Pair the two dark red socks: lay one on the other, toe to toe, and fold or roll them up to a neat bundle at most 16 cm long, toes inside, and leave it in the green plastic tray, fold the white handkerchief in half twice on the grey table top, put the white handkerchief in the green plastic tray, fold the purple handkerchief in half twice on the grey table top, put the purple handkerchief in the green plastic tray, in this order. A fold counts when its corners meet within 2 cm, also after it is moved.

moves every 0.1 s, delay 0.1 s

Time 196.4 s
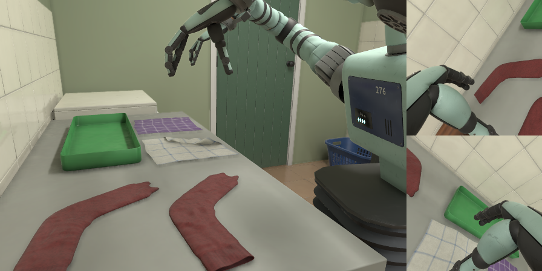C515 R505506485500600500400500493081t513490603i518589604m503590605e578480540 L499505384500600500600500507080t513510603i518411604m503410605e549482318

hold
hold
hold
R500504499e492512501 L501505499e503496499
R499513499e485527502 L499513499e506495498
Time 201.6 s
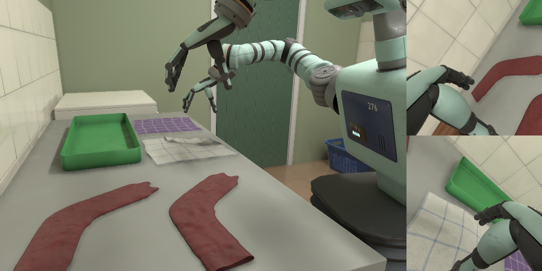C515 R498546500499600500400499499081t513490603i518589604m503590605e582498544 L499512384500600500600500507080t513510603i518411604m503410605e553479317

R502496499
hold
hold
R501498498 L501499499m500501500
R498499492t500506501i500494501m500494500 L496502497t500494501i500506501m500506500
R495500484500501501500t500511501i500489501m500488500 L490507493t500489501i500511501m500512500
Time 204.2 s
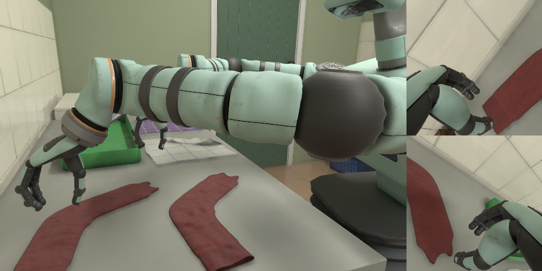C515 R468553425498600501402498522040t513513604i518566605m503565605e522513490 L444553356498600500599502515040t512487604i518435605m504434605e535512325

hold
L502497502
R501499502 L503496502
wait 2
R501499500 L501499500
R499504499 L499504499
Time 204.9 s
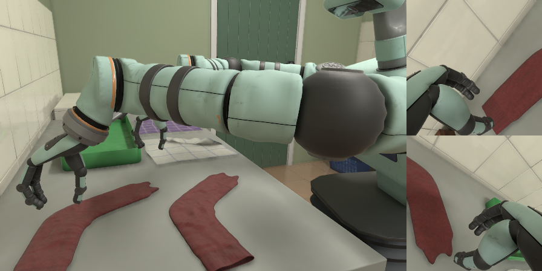C515 R468553426498600500402498522040t513513604i518566605m503565605e522513490 L444553356498600500599502515040t512487604i518435605m504434605e535512325

R495511498 L496511498
R490520497500501500500 L491520497
R487527495 L487528495
R486530495 L486531495
R488530496 L488530496
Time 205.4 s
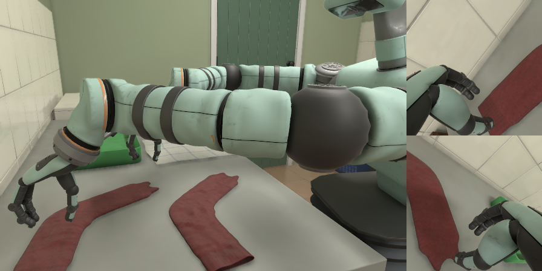C515 R464562424499600501403498523040t513513604i518566605m503565605e521519487 L440562355499600500599501515040t512487604i518435605m504434605e533517329

R492525497499500500500 L492525497
R496519498 L496519499
R499516500 L499516500
R500515500 L501515500
R500515500 L502514500
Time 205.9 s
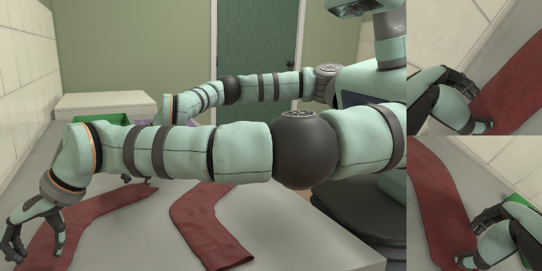C515 R459575422499600500403499523040t513513604i518566605m503565605e520527483 L434576353499600500599501515040t512487604i518434605m504434605e530526337

R501512500 L502512500
R501506500 L503506500
hold
Lt500501501m500500501
L501502500
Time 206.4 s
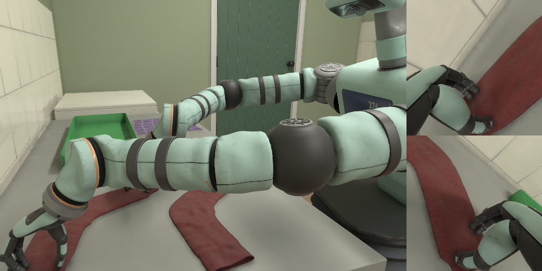C515 R459580422498600500403499523039t513514604i518566605m503566605e521530482 L435580353498600500599502515039t512486604i518434605m504434605e530528338

Rt500499500
Rt500502500i500497500m500497500 Lt500498500i500503500m500503500
Rt500505500i500495500m500495500 Lt500496500i500505500m500505500
Rt500504500 Lm500505500
Rt500504500i500495500m500495500 Lt500496500i500505500m500505500
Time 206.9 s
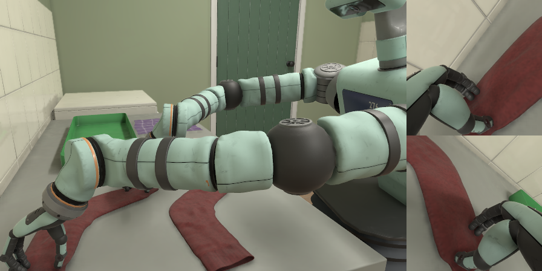C515 R459580422499600500403499523037t513514604i518564605m503563605e521530482 L435580353498600500599501515036t512485604i518436605m504437605e530528339

Rt500504500i500495500m500495500 Lt501496500i500505500m500505500
Ri500495500 Lt501496500i500505500m500505500
Rt500504500i500495500m500496500 Lt500495500i500505500m500505500
Rt500504500i500495500m500496500 Li500505500m500505500
Rt500504500i500495500m500496500 Lt500495500i500505500m500505500
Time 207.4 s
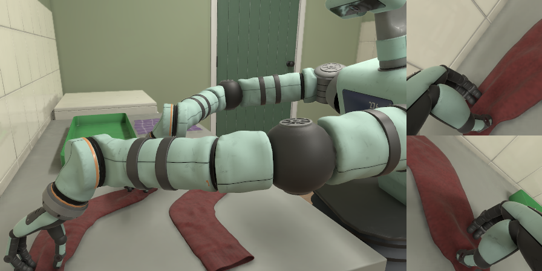C515 R459580422499600500403499523027t513518604i518557605m504557605e520530482 L435580353499600500599501515026t512483604i518444605m504444605e530528339

Rt500505500i500495500m500496500 Lt501495500i500505500m500505500
Rt500505500i500495500m500496500 Lt501494500i500505500m500505500
Rt500505500i500495500m500496500 Lt501494500i500505500m500505500
Rt500505500i500494500m500496500 Lt501494500i500505500m500505500
Rt500505500i500494500m500496500 Lt500494500i500505500m500505500
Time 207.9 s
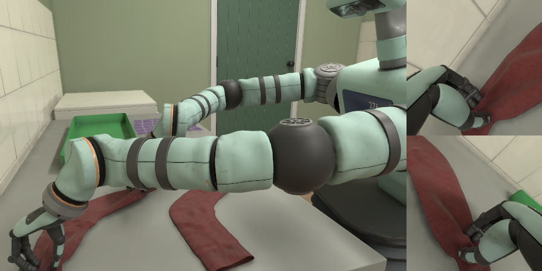C515 R459580422499600500403499523016t512522604i518550606m504550605e520530482 L435580353499600500599501515014t512478605i518451605m504452605e530528339

Rt501505500i500494500m500496501 Lt500493500i500506500m500505500
Rt501506500i500493499m500496500 Lt500495499i500506499m500505500
Rt501506500i500493498m500495500 Lt501498499i500507498m500505500
Rt500506500i500494498m500495500 Lt501496499i500503499m500502500
Rt500502499m500495500 Lt502485496i499508497m500502498
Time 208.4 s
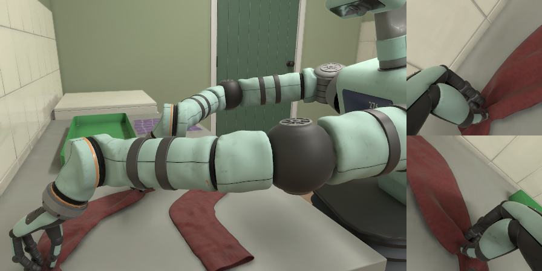C515 R459580422498600500403499523003t512528605i518542606m504544605e521530482 L435580353498600500599502515003t512474605i518458605m504459605e530528339

Rm500495500 Lt503474490i498514493m500505496
Rt502515495i499493497m500497498 Lt504469485i498519489m501508494
Rt503526490i498486494m500494496 Lt504470485m501508495
R502501501t505535484i497481490m501492494 L501501500
R501496501 L502495500
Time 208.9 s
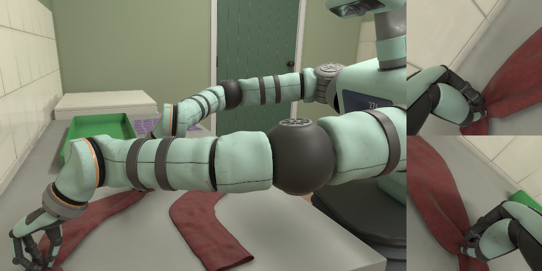C515 R459580422499600500403499523000t512528605i518541605m503541605e520530482 L435580353498600500599502515000t512470604i518459605m502461603e530528339

R501489501t505534483i498480489 L503488500t504470485i498520489
R504480501t505534483m503490495 L506480500m502507496e501487493
R508474502 L511474502e502484489
R512471502 L516471503
R512472503t505534483m503489494 L517472503m501508496
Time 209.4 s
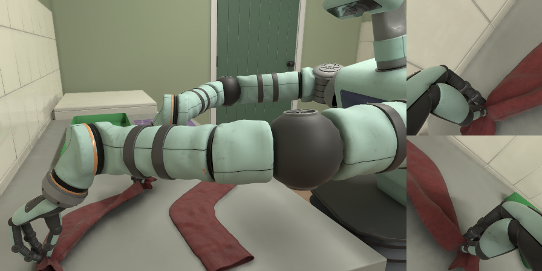C515 R460573423499600500403499523000t512530605i518541605m502541605e520526484 L436573353498600500599502515000t512469604i518458605m503461604e531523333

R510477503 L514476503
R507484503501500500500 L510483502
R504491501i497479488 L506491502
Li497521489
hold
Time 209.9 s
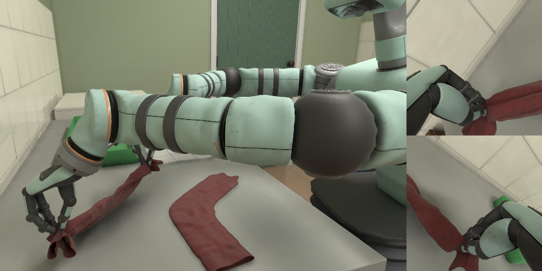C515 R464563424498600501403498523000t512530605i518541605m502542606e521520487 L442563354498600500599502516000t512470604i518458605m504461604e534517326

hold
Lt504470485
Lm500509495
R502498501 L503498501
R505495504500498500500 L509495503500498500500t504469485i496521488
R509492507500496500500 L517492507500495500500
